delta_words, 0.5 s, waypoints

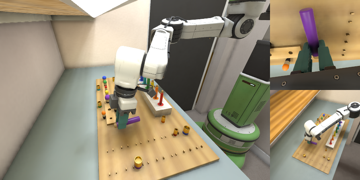R -47 324 316, -15 99 -5, 38 1 -93, 18. Camera 1293, 1 51 86, 100 -1 0

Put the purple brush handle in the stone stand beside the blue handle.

R right 28 up 7 away 117 ccw 33 tipright 1 close 18
